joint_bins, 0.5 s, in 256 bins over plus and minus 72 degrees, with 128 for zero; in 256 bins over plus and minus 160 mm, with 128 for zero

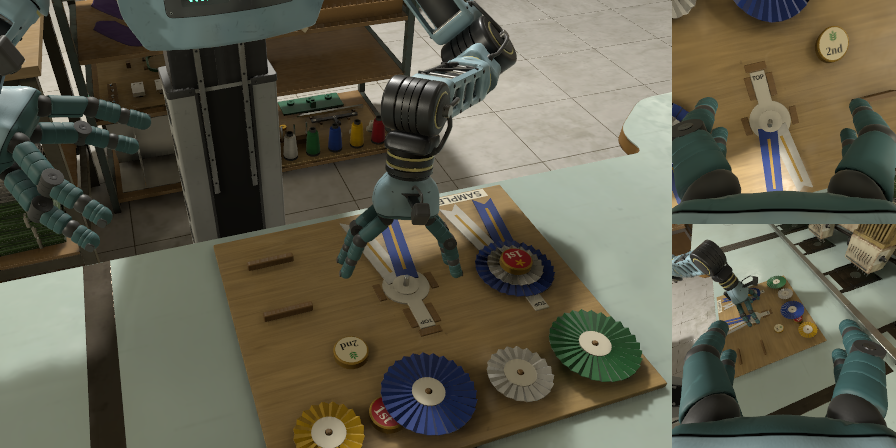R joints 37 45 -6 101 -82 87 -123, 521 -211 1150, 30 80 -52, 91 -40 -8, 112, tips 19 -66 131, 19 66 131, -19 66 131, -19 -66 131. L joints 38 31 -48 105 44 -91 124, 495 113 895, 24 -14 -96, -28 -96 7, 112, tips 19 74 126, 19 -75 126, -19 -74 126, -19 74 126. Torso joints 734. Base. Camera 1043 -186 1510, -70 27 -66, 35 94 0

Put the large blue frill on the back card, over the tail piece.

128 128 128 128 128 128 128 255 128 128 128 128 128 128 128 128 128 128 128 128 129 126 130 111 130 164 94 255 128 126 130 128 130 130 128 130 130 128 126 129 128 128 128 128
